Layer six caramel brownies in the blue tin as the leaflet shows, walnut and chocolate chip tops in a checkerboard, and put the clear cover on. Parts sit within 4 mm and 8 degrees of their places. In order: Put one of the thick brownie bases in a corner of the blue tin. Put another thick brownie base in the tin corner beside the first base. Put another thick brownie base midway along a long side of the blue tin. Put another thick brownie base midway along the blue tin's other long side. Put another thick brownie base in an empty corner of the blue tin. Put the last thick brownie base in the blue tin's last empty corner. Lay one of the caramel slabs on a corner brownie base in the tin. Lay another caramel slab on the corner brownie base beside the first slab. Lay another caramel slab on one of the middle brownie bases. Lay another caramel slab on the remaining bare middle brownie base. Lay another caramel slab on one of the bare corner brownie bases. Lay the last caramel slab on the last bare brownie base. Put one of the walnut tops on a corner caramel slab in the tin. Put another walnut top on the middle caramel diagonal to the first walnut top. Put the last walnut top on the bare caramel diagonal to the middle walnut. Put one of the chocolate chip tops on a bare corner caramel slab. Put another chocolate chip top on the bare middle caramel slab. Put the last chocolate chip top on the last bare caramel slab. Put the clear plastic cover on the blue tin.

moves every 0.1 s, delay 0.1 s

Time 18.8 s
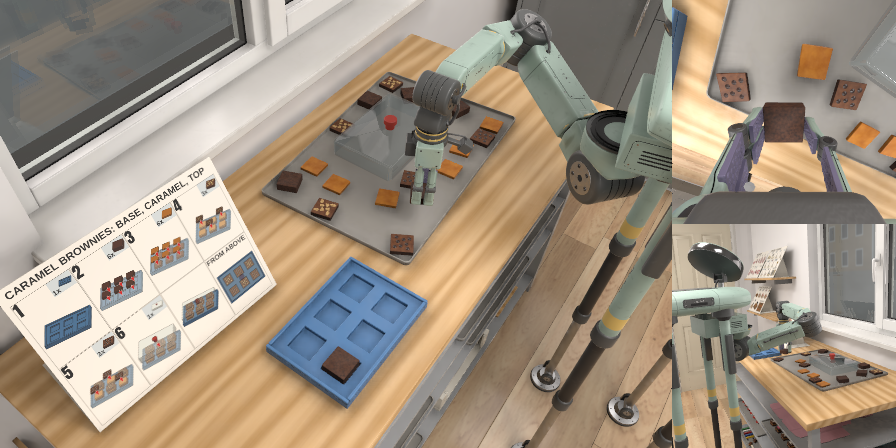C548 R537722478501600500517499599049e592672549

R463500448500509501500e449483464
R462500448499509501500e447498462
R462500448499509501500e447508460
R462501449499509501500e452507457
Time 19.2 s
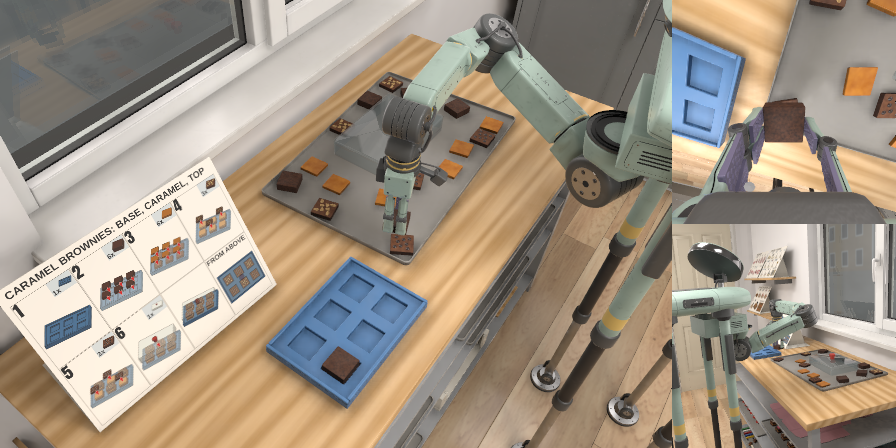C548 R519721454501600500531499595049e570669532

R462501447500510501500
R462501449500509501500
R462500448499509501500
R461501448499509501500
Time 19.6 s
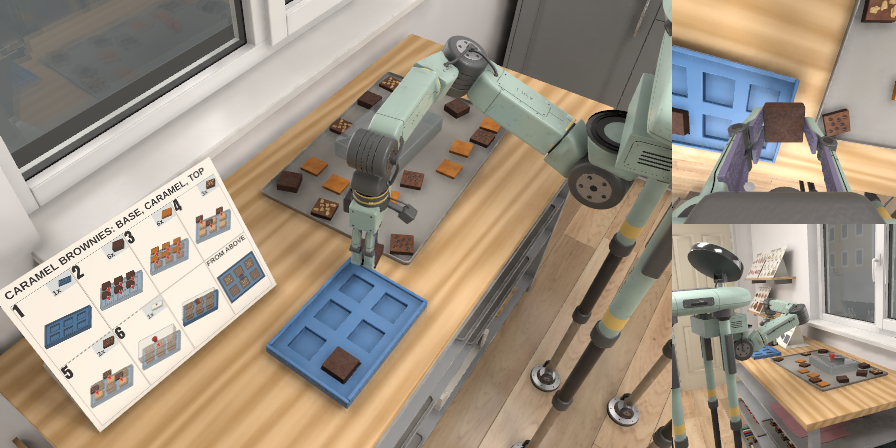C548 R505721435502600500542499591049e553669511

R462501448500510502500
R462501448500510502500
R464501452500509502500
R465502454500508501500
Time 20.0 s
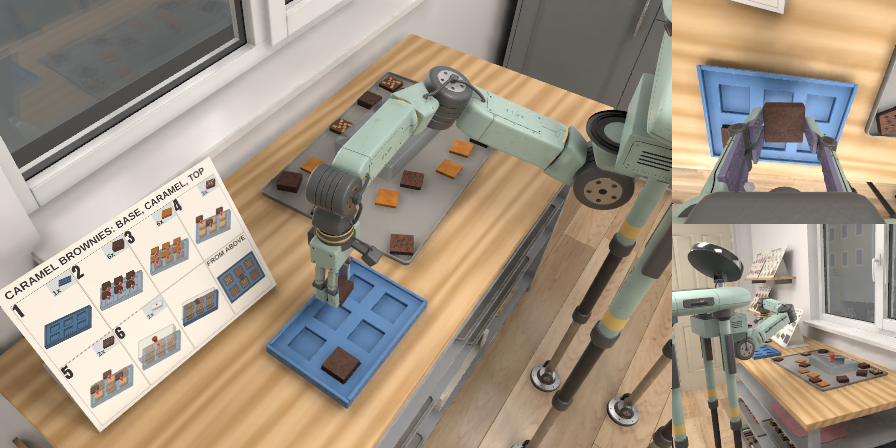C548 R490722414501600500554499584049e543671485

R471505462500507501500
R479509472499505501500
R486514484499503502500
R492517493
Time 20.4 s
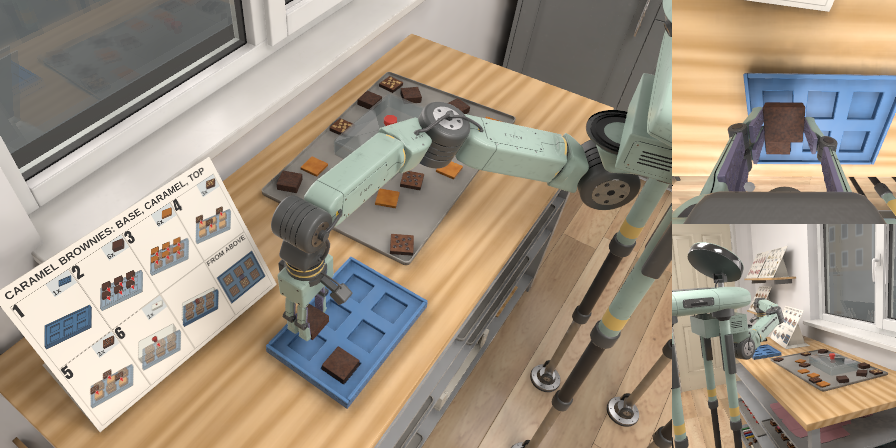C548 R480725401501600500561500580049e540675467

R497517498
R499515501500500500500
R500511501
R500506501
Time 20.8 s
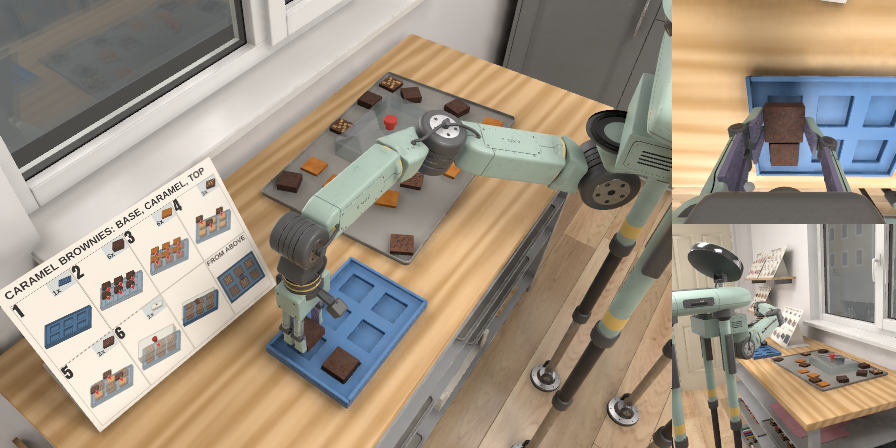C548 R479731400500600500561500579049e540678468

R500503500
hold
hold
hold
R500504500
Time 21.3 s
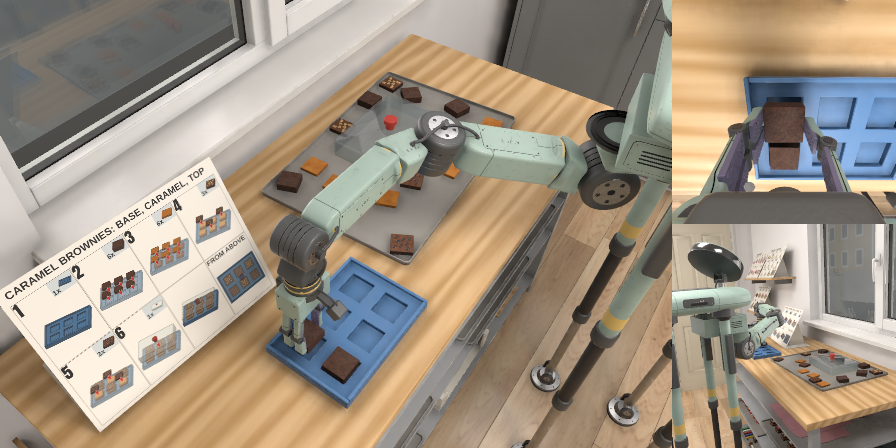C548 R479732400500600500561500579049e540679468

R500509500
R500513500
R501512500
R500510500
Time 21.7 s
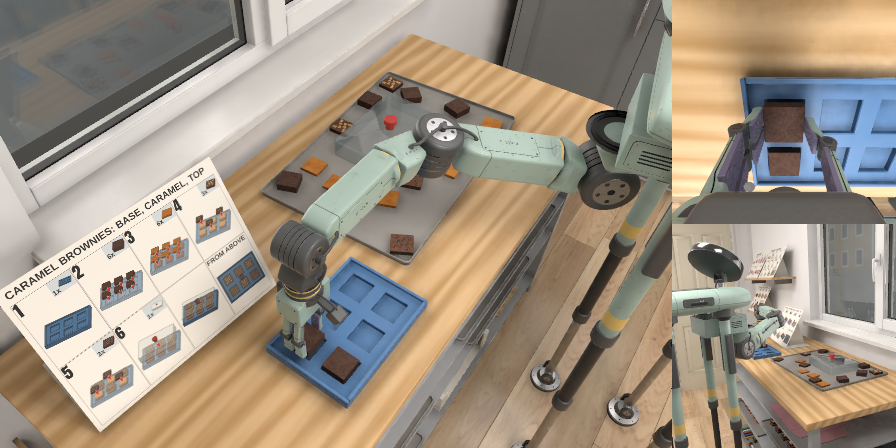C548 R479736400500600500561500580049e539681468

R500507500
R500505500
R500503500
hold
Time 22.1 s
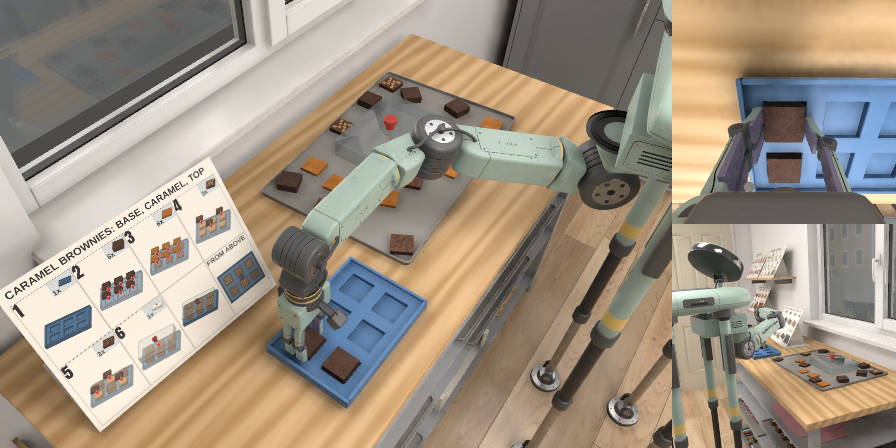C548 R479738400500600500561500579049e539682469

hold
R500501500500500500515
R500501500500500500510
hold
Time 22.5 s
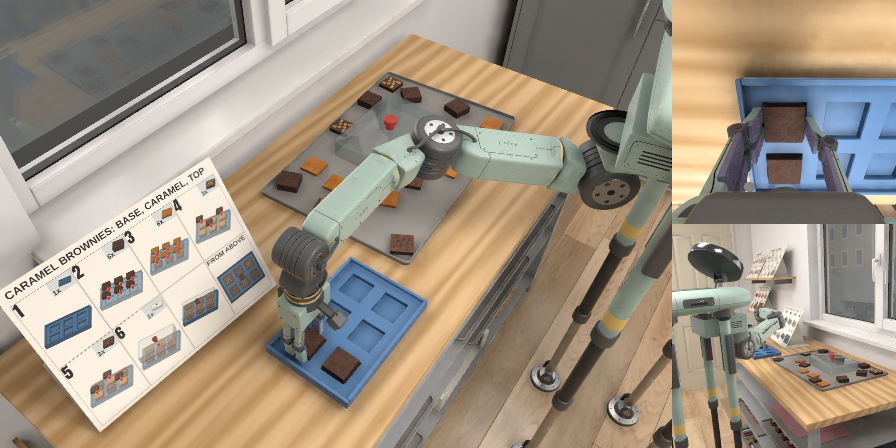C548 R479739400500600500561500579059e539682469

hold
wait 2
R500494500
R500487500
R500478501
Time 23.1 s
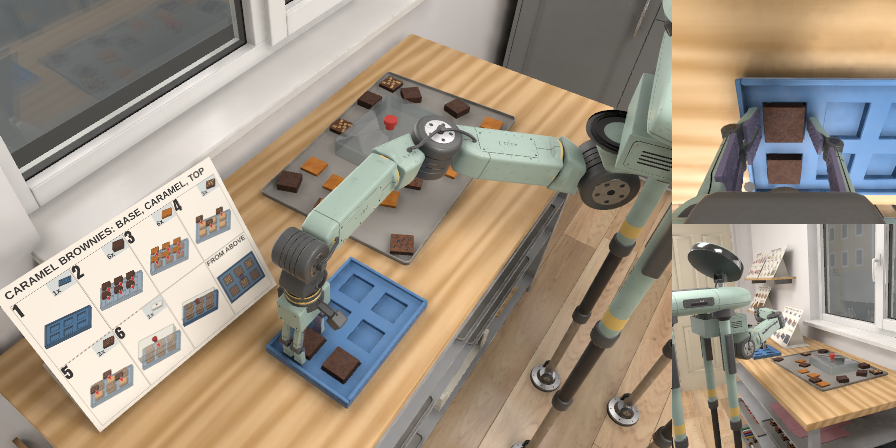C548 R479737400500600500561500579060e539681468

R501472502
R503469507500501500500
R505470515500502500500
R509476529500503500500
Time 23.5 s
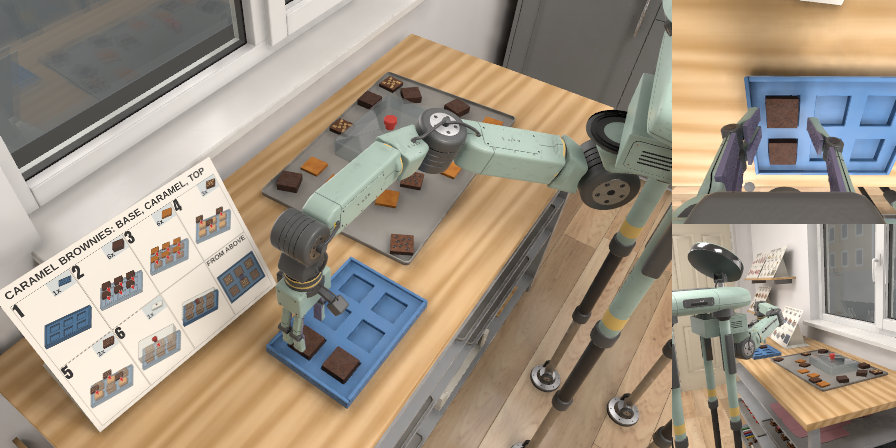C548 R481724403500600500562500579060e541675471

R513483541500505500500
R516491551500506499500
R518497558500506499500
R520500561500507499500e520490560
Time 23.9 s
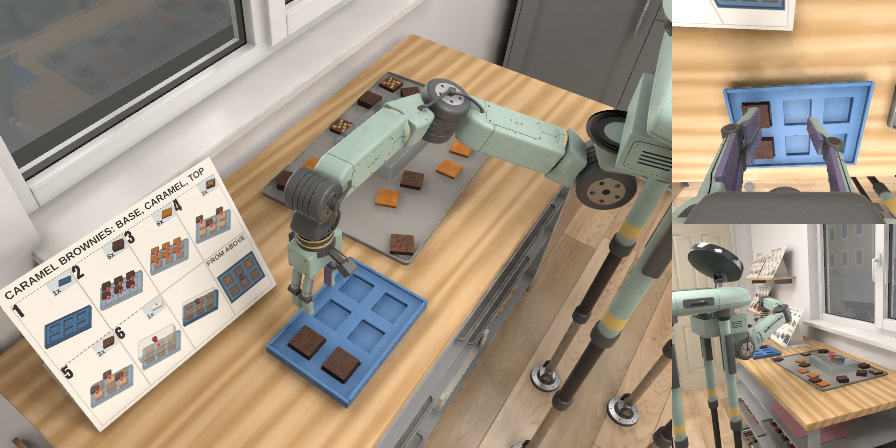C548 R486719420499600500567501575060e545670492

R521501562500507499500
R520500561501507499500
R520501562501507499500
R520500562500507499500
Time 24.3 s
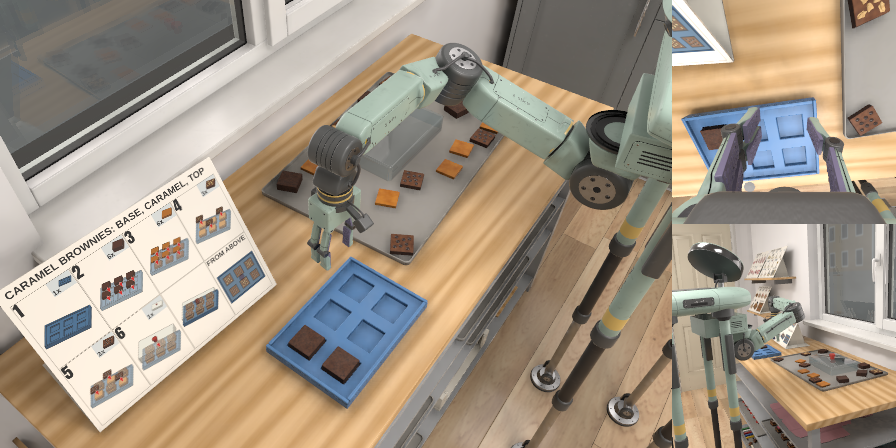C548 R495719445499600500574501568060e556667515

R521501562500507499500
R520500561500507499500
R520501562500507499500
R520500561500507499500
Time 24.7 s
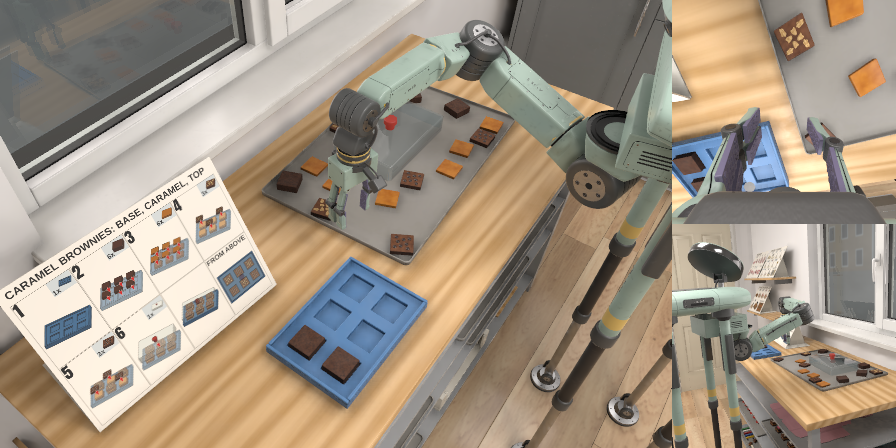C548 R503719471499600500580501560060e572667534

R521500562501507499500
R520500561501507499500
R520500561500507499500
R520500561500507499500e542502521
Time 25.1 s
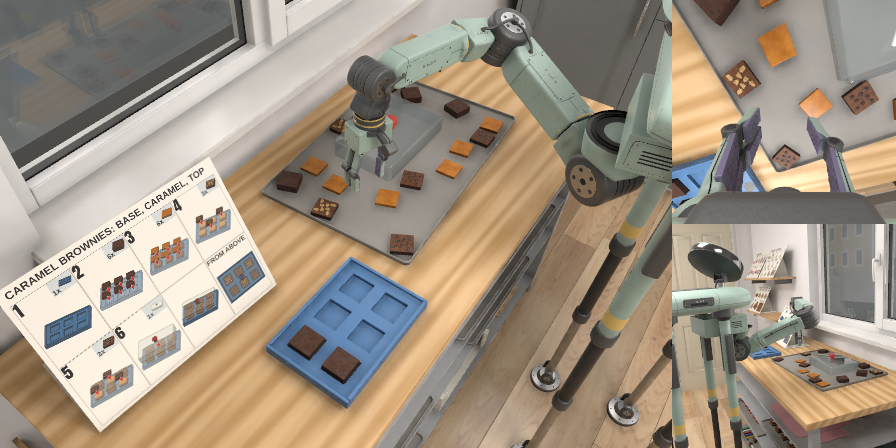C548 R512720496500600500586500551060e590669546

R520500562500507499500e542501518
R520500561501507500500
R520500560501507500500
R520500560500507499500
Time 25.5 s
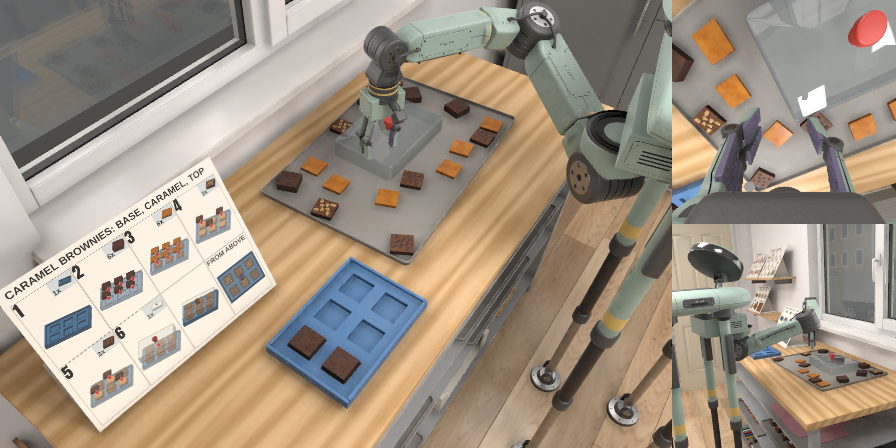C548 R521719522499600500591501542060e608670553

R519500560500507499500
R519501560501507500500
R520501560501507500500
R520500560501507500500
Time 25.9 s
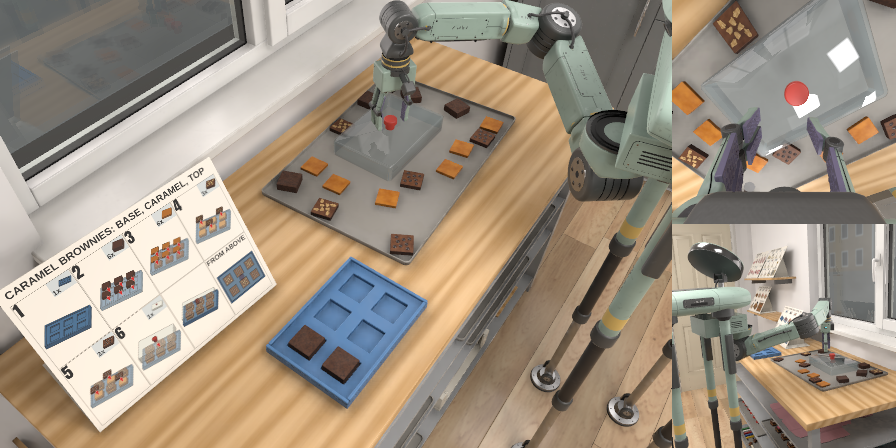C548 R530720551500600500595500532060e620673556

R520499562501507500500
R520500560501507500500
R520500559501507499500
R519500557500507499500
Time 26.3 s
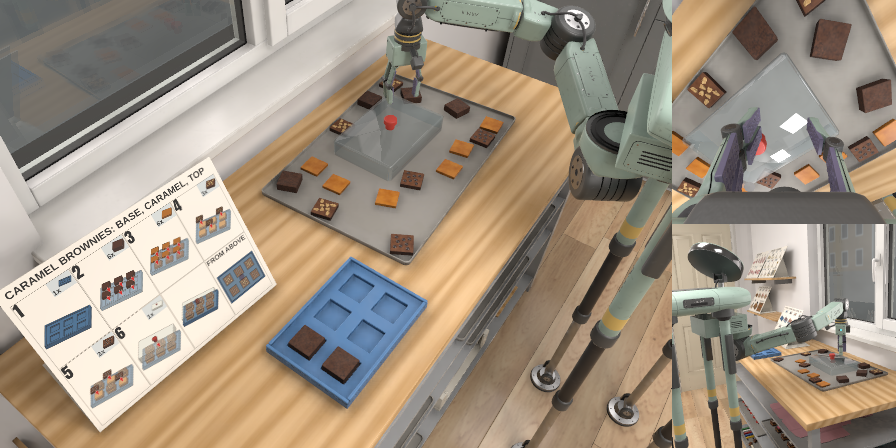C548 R538719573500600500597500523060e626675557

R517501555500506500500
R514505545501505500500
R510510532501503500500
R506516520501502500500
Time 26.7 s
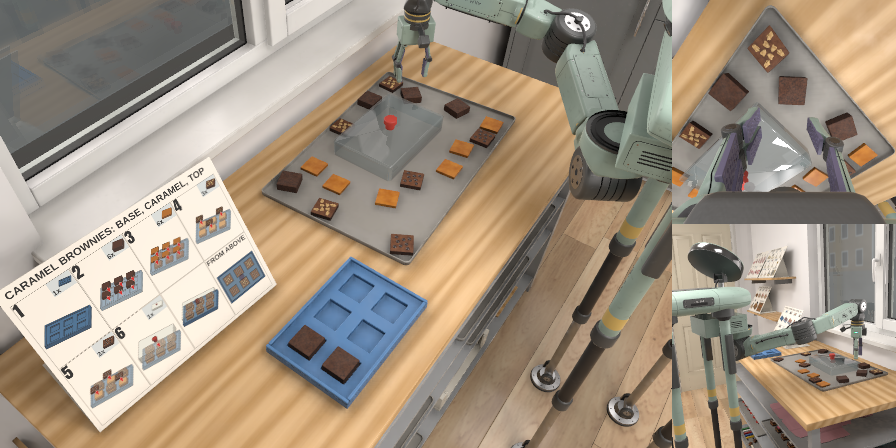C548 R546721595500600499599500515060e626677558

R502520509
R500521503
R500518501
R500513500
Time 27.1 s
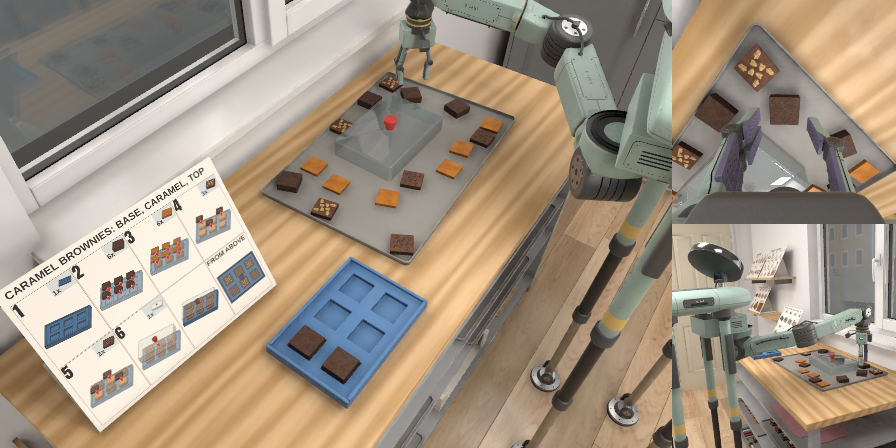C548 R546730598500600500599500514060e626681559

R500507500
R500503500
hold
hold
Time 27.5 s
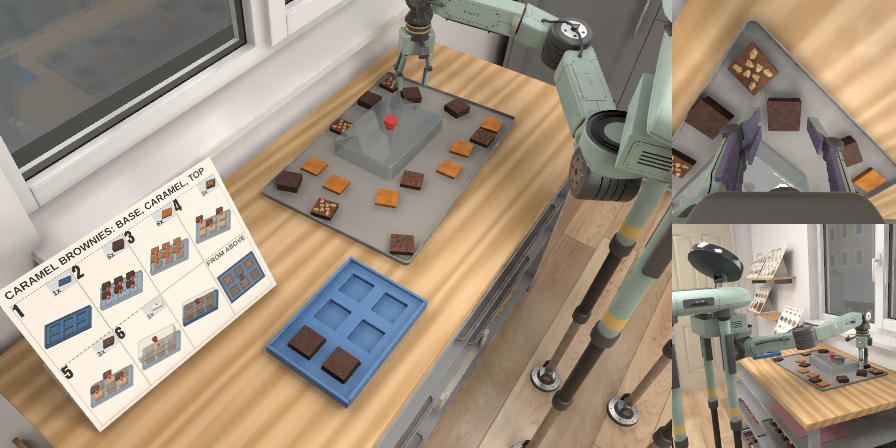C548 R546732598500600500599500514060e627682559

hold
R500505499501501500500
R500510498
R500514498500501500500
R500514499
